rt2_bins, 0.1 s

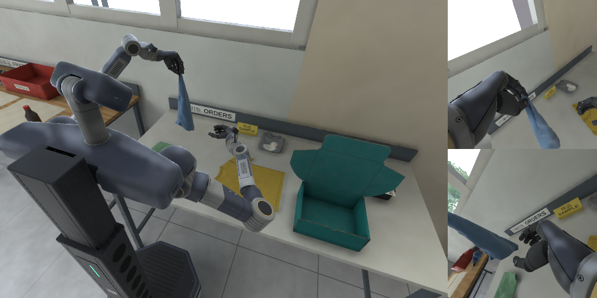R 539 -160 221, 14 97 -18, 99 -14 0, 40, tips 15 19 124, 21 74 125, 4 74 125, -13 75 122, -27 76 109. L 600 36 470, 18 -43 -88, -89 32 -33, 0, tips 15 -41 123, 21 -55 124, 4 -55 125, -12 -51 122, -27 -54 110. Base. Camera -334 -491 923, 72 22 -66, 33 -94 4

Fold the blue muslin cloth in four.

0 128 128 128 128 128 128 149 128 128 128 128 128 128 128 128 128 128 128 128 128 128 128 128 128 128 128 128 128 255 128 128 128 128 128 128 128 128 128 128 128 128 128 128 128 128 128 128
